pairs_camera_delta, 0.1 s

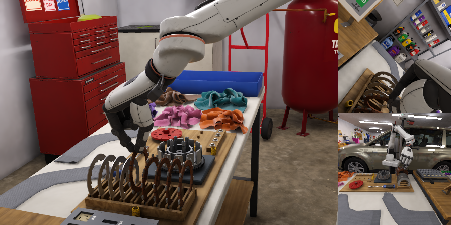R -79 76 881, 11 84 53, -92 -11 36, 0, tips 22 58 176, 24 76 177, 9 62 93, -14 58 82, -31 58 74. Base. Camera 506, -4 -95 -30

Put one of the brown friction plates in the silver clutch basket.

position x=+2 y=-48 z=+2 rotation rx=-2.8 ry=+2.8 rz=-0.1 grip=+1 thumb thumb_x=+2 thumb_y=+17 thumb_z=-7 index index_x=+3 index_y=-16 index_z=-7 middle middle_x=+0 middle_y=+1 middle_z=-3 ring ring_x=+0 ring_y=+1 ring_z=-2 little little_x=+0 little_y=+1 little_z=-2 | base forward=+0 left=+0 turn_left=+0.0
